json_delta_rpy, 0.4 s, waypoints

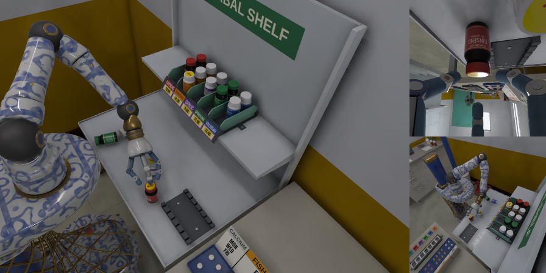R 341 -126 855, -16 -74 -65, 77 -50 39, 59, tips 0 -37 146, 33 19 147, -32 19 146. Base. Camera 142 -658 1728, 42 50 -76, 81 -59 5

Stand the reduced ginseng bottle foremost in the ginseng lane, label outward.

{"arm": {"position": {"x": -3.3, "y": -17.9, "z": -18.3}, "rotation": {"roll": 0.1, "pitch": 0.0, "yaw": -0.5}, "thumb": {"thumb_x": 0.0, "thumb_y": 0.3, "thumb_z": -0.1}, "index": {"index_x": -0.2, "index_y": -0.2, "index_z": -0.1}, "middle": {"middle_x": 0.3, "middle_y": -0.1, "middle_z": -0.1}}, "base": {"forward": 0.1, "left": 0.1, "turn_left": 0.0}}
